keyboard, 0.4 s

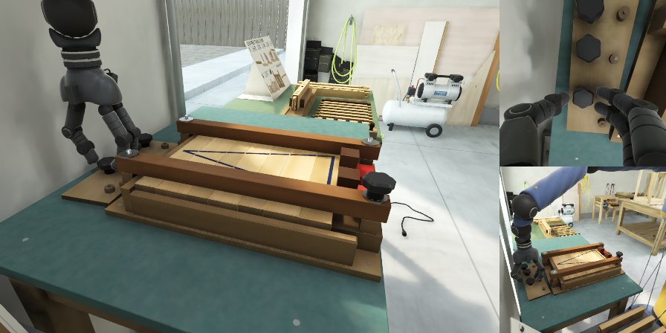R -296 262 540, 0 100 0, 98 0 -21, 45, tips 0 -34 176, 15 33 178, -15 32 178. Base. Camera 310, 0 46 89, 100 -1 0

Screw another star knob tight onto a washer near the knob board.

> d1 f5
